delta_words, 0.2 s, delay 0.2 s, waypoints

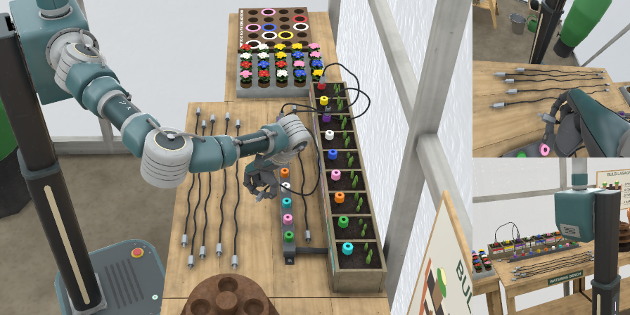R 34 1067 1030, 11 96 -25, -75 24 62, 3, tips 18 33 107, 20 57 107, 6 44 63, -10 42 57, -22 41 51. Base. Camera 1192, -2 67 74, 100 3 0

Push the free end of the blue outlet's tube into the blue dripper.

R right 44 up 46 away 74 tipaway 6 cw 18 tipright 21 close 3t501517489i502484490m500500500r500501499l501500500 B500500500
